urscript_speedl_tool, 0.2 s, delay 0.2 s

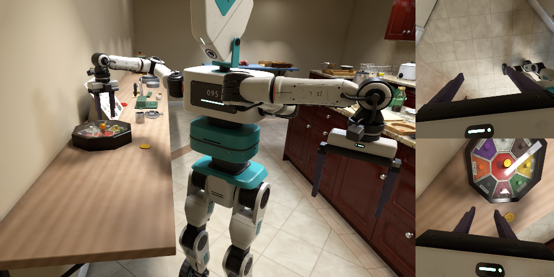R -472 399 1243, 0 100 0, 66 0 76, 56. L 345 366 547, 0 100 0, -84 0 55, 128. Base. Camera 587, 1 37 93, 100 -4 0

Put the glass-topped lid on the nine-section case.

halt
